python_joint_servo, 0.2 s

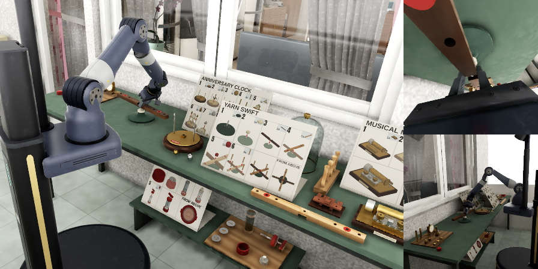R joints -25 64 72 54 45 68, 518 361 819, -8 60 -80, -99 -14 0, 29. Torso joints 518. Base. Camera -376 -1190 1529, 58 68 -44, 78 -62 6
arm.servo_j([-0.444, 1.123, 1.252, 0.938, 0.793, 1.185])
arm.gripper.move(0.029)
torso.move(0.518)
base.move(0.000, 0.000, 0.000)

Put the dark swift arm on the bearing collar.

arm.servo_j([-0.443, 1.129, 1.251, 0.944, 0.792, 1.178])
arm.gripper.move(0.019)
